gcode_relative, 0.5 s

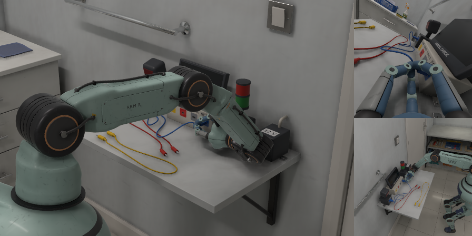R 611 -38 827, 32 94 -9, 95 -32 -2, 0, tips 0 -4 146, 6 2 145, -8 0 144. Base. Camera -916 -806 1666, 79 44 -43, 49 -87 1

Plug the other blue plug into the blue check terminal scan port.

G91 G1 X6.5 Y-1.8 Z-0.2 A-1.4 B-0.2 C-3.2 S40.9
